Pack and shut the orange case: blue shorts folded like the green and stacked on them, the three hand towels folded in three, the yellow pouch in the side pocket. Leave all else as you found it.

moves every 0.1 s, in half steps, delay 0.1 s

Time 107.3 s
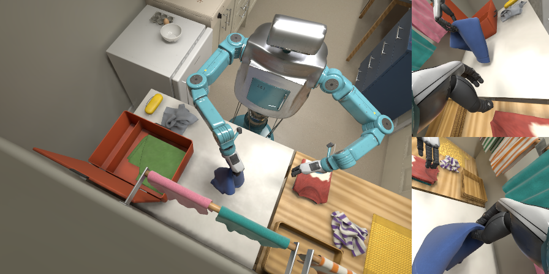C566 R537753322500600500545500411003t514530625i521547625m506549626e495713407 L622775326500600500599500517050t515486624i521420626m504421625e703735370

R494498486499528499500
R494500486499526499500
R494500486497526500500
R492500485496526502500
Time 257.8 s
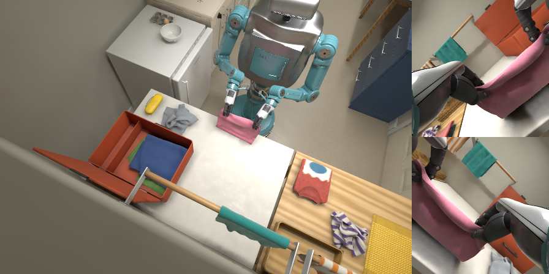C566 R535785414483586452471450419005t516531625i522550626m504553625e530790518 L574785395474586456545551574002t516463624i520445626m505446626e660790452

R462454470504496498500 L471454478504492498500e448480441
R459454470503496500500 L465454479504490498500e447474440
R459454470504496498500t503536485 L467456477504490498500e448470441
R461454469504496498500m501489495 L468456478504490498500e450466442
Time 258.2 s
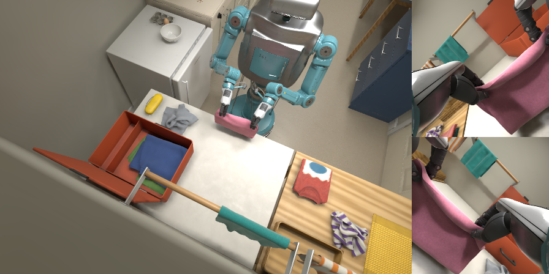C566 R528776408486588455474453416005t516531625i522550626m504553625e522786508 L568776390478588458541548578002t516463624i520445626m505446626e649785440

R461456469 L468456478504490498500e451462444
R458456469503498500500 L468454478501490499500e453458445
R459456470504496498500i496477489 L470454480501492499500e452458455
R459456470504496498500 L468456481504492498500e448462471
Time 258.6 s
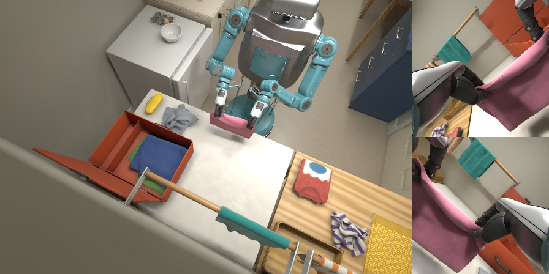C566 R520767402488589457476455414005t516531626i522550626m504552626e516780498 L561767386482589458536546581002t516463624i520445626m505446626e639777429

R466454469501496499500m500489494 L474456475504492498500
R476452467t503537484 L482454469
R483452465500500500500 L489452465
R486450465t503538484 L490452464
